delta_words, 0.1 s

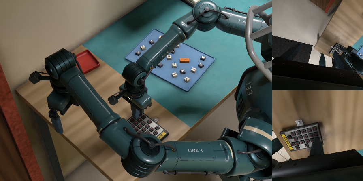R -24 1294 934, 0 100 0, -70 0 71, 0. L -200 1033 746, 0 100 0, 48 0 88, 110. Base. Camera 1340, -1 78 62, 100 2 0

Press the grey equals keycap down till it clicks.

R right 2 up 9 away 3 tipaway 0 open 23 L left 2 down 1 tipaway 0 B500500500
